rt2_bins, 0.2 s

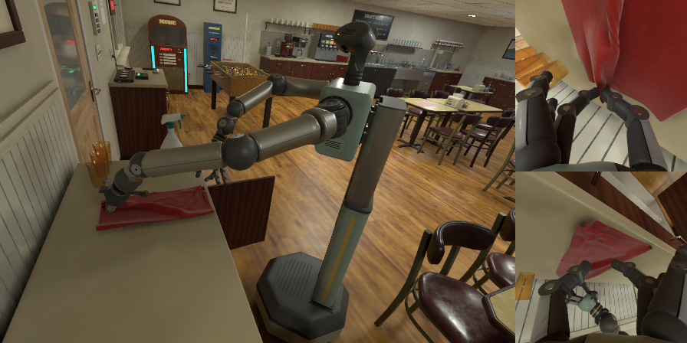R 511 327 981, 8 59 -81, -99 14 0, 30, tips 0 -25 145, 23 103 129, 0 23 146, -23 95 136. L 710 617 948, 67 -14 -72, -47 67 -57, 0, tips 0 8 146, 23 -77 145, 0 -8 149, -23 -77 145. Camera -28 1111 1562, 31 -81 -49, -90 -41 11

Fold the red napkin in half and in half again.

0 128 128 128 128 128 128 196 128 128 128 128 128 128 128 128 128 128 128 128 132 124 129 123 121 127 255 128 128 128 128 128 128 128 128 128 128 128 128
